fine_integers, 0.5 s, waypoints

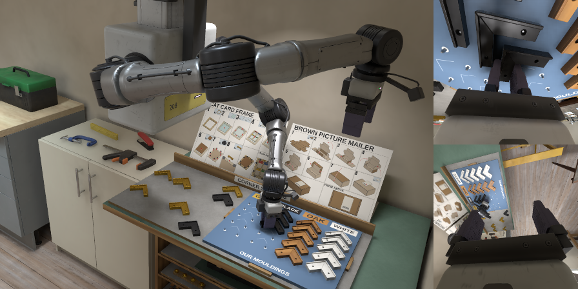R 584 -35 589, 0 0 -100, 0 -100 0, 94. L 313 222 41, 0 0 -100, 71 -71 0, 21. Base. Camera 732 -906 902, -46 78 -43, 84 53 7
58353,-3544,58856,31415,-6,3,9400,31275,22223,4077,29008,12023,-7,2124,0,0,0

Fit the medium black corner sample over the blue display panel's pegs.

58356,-3545,58853,31415,-4,5,9400,31274,22219,3816,29017,12022,6,3624,4,1,0
